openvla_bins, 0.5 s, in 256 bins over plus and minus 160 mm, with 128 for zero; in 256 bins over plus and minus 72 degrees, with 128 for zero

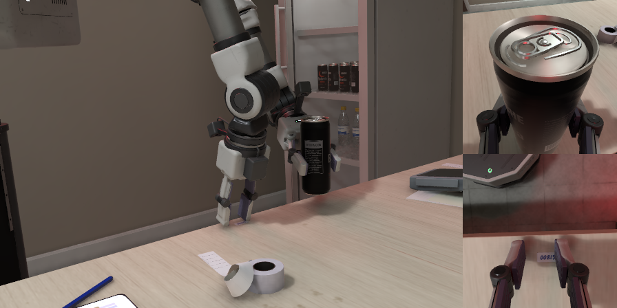R 5 102 902, -13 89 45, 83 -15 54, 32. L 157 18 940, 23 55 -80, -97 11 -21, 50. Camera 311, -6 -97 -21

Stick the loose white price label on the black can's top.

129 126 128 128 132 129 37 128 128 128 128 128 128 112
